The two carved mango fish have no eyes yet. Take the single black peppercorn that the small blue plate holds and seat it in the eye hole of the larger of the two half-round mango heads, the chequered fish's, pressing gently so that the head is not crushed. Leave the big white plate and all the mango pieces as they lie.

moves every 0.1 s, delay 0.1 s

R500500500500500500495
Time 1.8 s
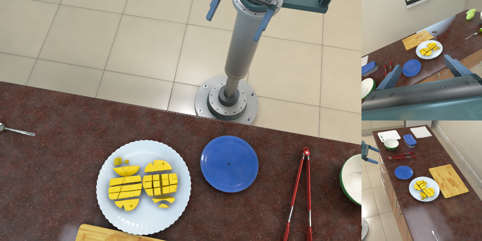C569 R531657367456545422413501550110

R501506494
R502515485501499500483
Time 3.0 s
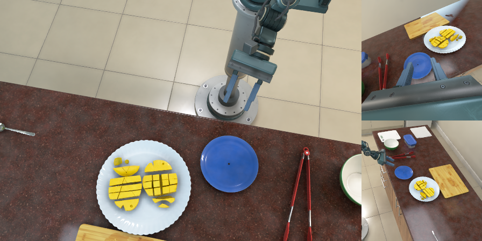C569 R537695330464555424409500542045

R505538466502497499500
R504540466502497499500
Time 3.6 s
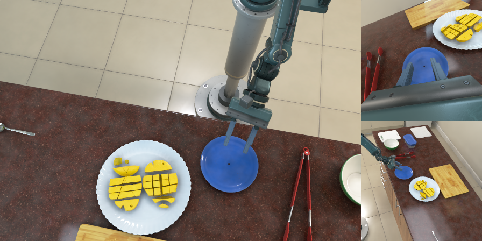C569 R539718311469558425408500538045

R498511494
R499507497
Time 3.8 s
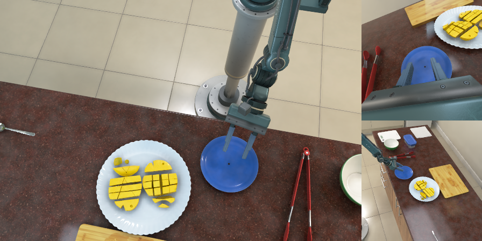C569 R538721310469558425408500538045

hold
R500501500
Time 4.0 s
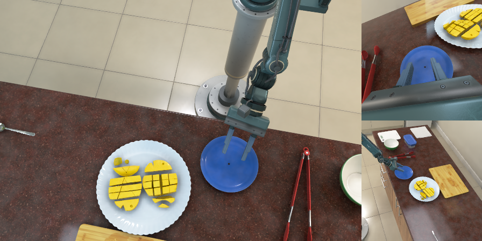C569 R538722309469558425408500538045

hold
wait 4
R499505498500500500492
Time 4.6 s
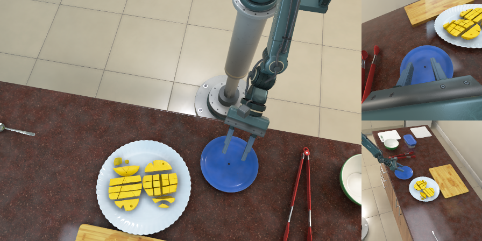C569 R538722309469558425408500538045

R498511496500500500470
R497519494
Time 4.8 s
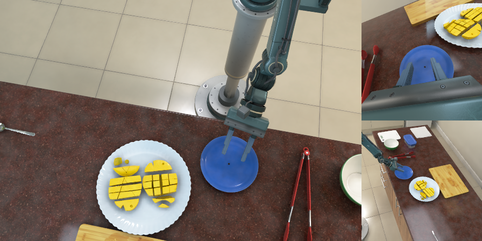C569 R538724308469558425408500538045

R496523493
R497520494
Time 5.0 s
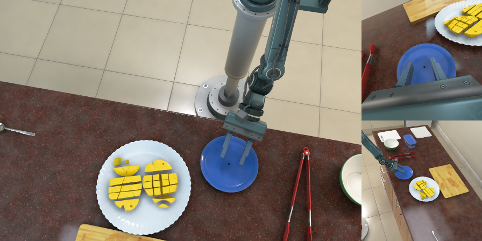C569 R537728307469558425408500538045

R498513496
R499508498
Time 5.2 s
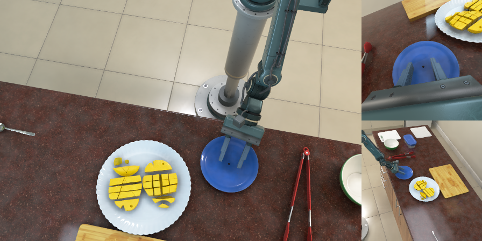C569 R536732306469558425408500538045

R499505498
R500503499
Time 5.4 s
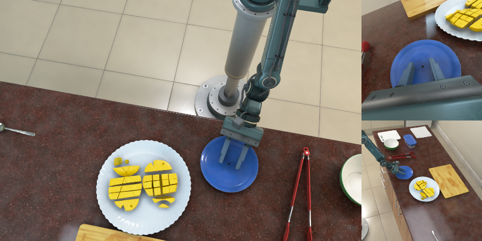C569 R536733306469558425408500538018

hold
R500501500
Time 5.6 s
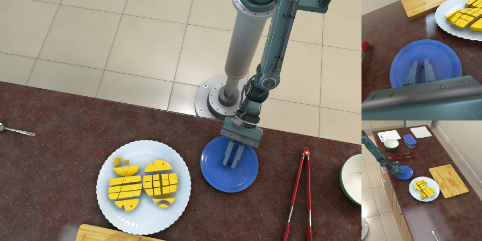C569 R536733305469558425408500538015

hold
hold
hold
R500501500500500500497
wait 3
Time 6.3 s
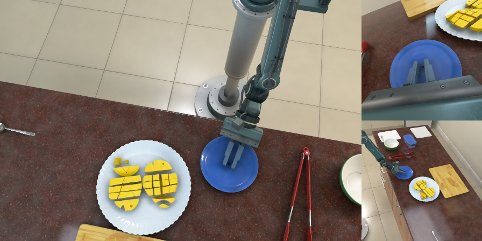C569 R536733305469558425408500538015

hold
R500501500501500500497
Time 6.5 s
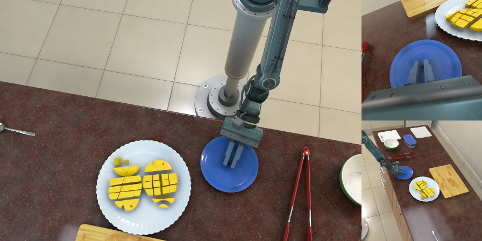C569 R536733305469558425408500538012

hold
R500501500500500500497
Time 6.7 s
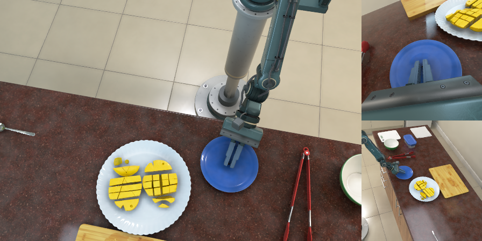C569 R536733305469558425408500538008

hold
hold
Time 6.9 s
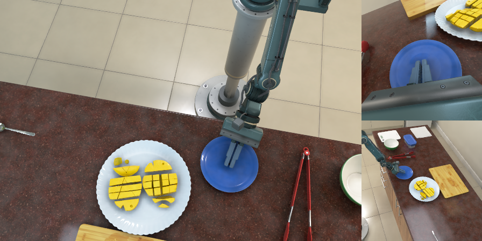C569 R536733305469558425408500538004

hold
hold
R499495500501500500507
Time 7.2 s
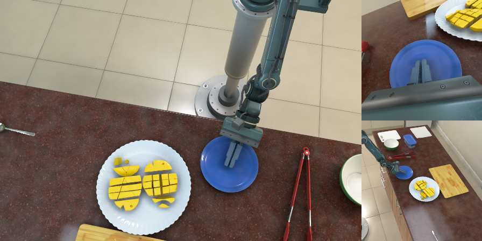C569 R536733305469558425408500538004

R496487501
R488477501500503500500
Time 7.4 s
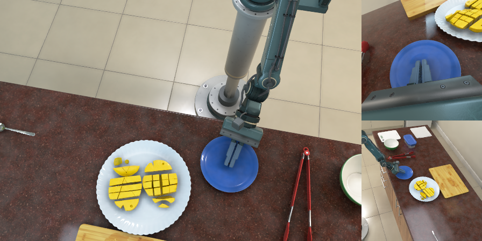C569 R536732305469559425408499538004

R479472503500506499500
R466475506500511500500
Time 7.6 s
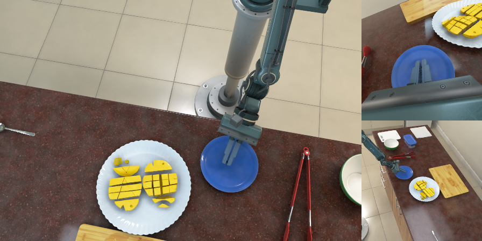C569 R531725306466559427409500542004

R455483509500514500500
R449493511499516501500
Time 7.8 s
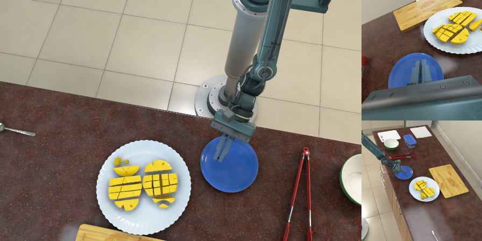C569 R522721308459559430414500551004

R448500512499516501500
R452505512499513501500
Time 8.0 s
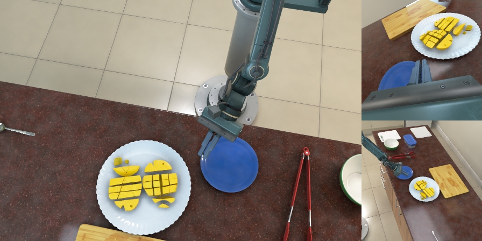C569 R511721311450558435421500561004

R459507510499509500500
R472506506500505500500
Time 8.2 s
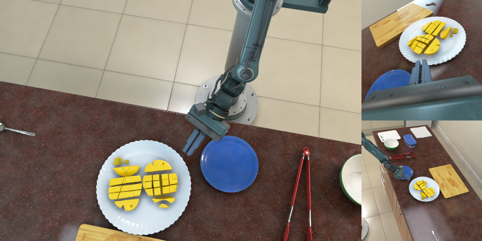C569 R501722313446557439425500566004

R483504504
R491503502
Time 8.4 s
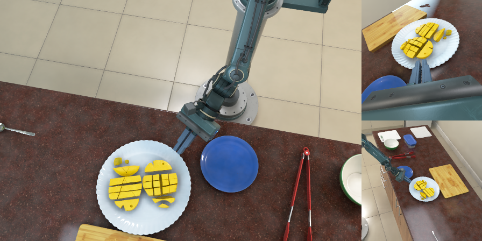C569 R498723314445558440426500568004

R494502501
R498501500
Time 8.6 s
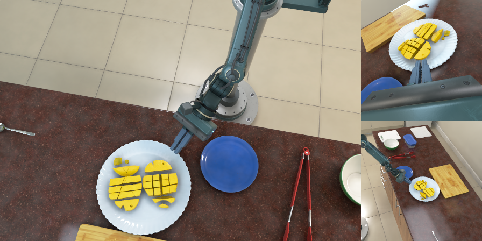C569 R496724314445558440426500568004

hold
hold
hold
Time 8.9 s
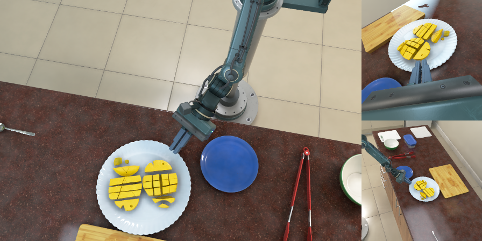C569 R496724314445558440426500568004

hold
R496501496
R492502492
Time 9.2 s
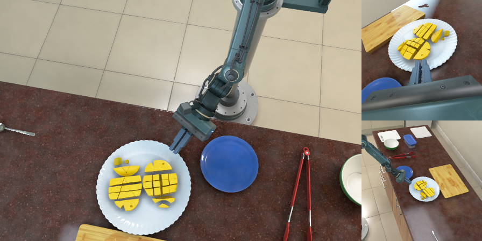C569 R495724313445558440426500568004

R486504486
R483505482
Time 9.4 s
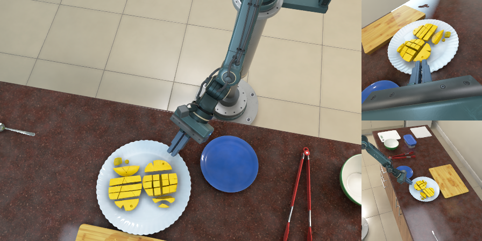C569 R493725311445558440426500567004

R485507484
R490506490
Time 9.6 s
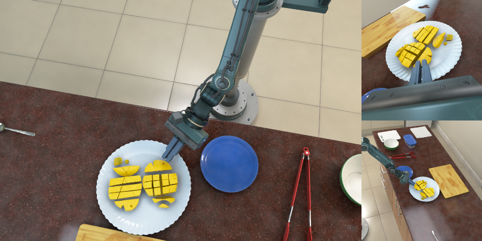C569 R489726307445558440426500568004

R493505494
R496504497
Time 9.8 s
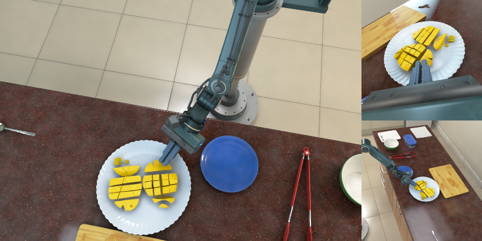C569 R488727306445558440426500568004

R499503498
R500502499
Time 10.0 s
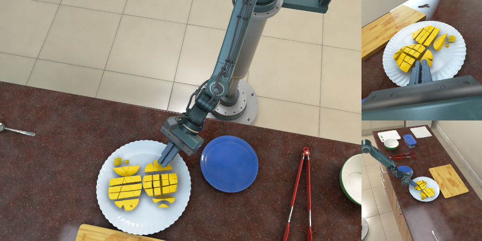C569 R487728305445558440426500568004

hold
R500501500500500500512
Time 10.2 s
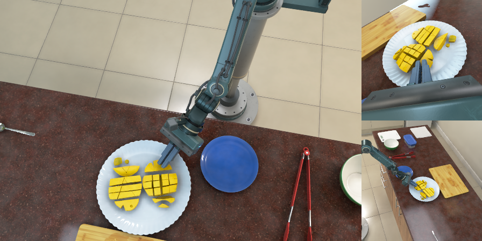C569 R487728305445558440426500568004

hold
hold
hold
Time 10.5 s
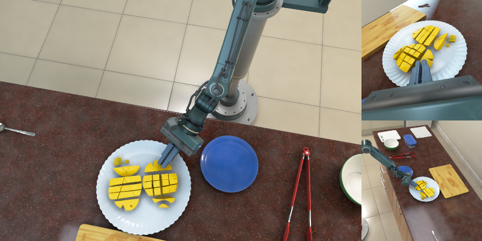C569 R487728305445558440426500568005

hold
hold
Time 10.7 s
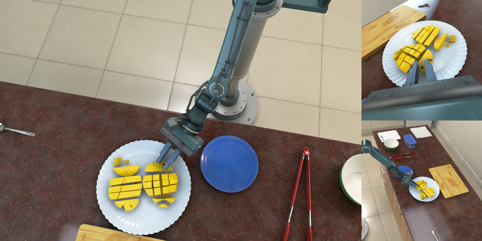C569 R487728305445558440426500568016

hold
hold
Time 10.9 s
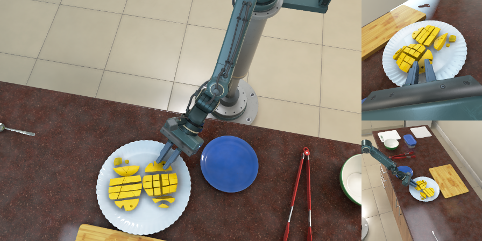C569 R487729305445558440426500568016

R500499500
R500497501
hold
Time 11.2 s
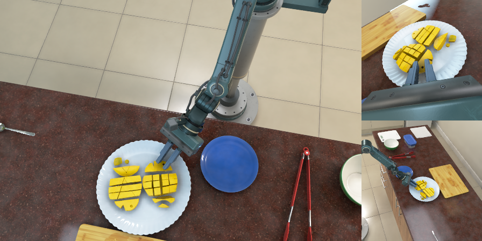C569 R488728305445558440426500568016

R500498500
R500499499500500500484
